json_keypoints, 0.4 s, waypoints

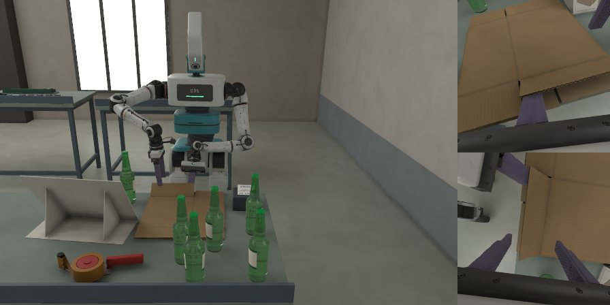R 495 -135 839, 1 9 -100, 100 4 1, 96. L 477 6 760, 68 -7 -73, -9 -100 1, 0. Base. Camera 2156 251 1592, -94 -3 -34, -3 100 1
{"right": {"points": [494.5, -146.0, 958.4, 437.3, -137.1, 838.3, 553.2, -132.6, 839.4]}, "left": {"points": [395.3, 13.5, 847.6, 476.1, -4.4, 760.1, 477.9, 15.5, 760.0]}, "base": [0.0, 0.0, 0.000]}

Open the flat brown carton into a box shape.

{"right": {"points": [491.2, -151.6, 910.5, 432.6, -141.5, 791.2, 548.6, -136.9, 791.1]}, "left": {"points": [397.9, 15.8, 836.3, 477.0, -1.4, 747.2, 478.8, 18.5, 747.2]}, "base": [-0.2, 0.1, 0.001]}
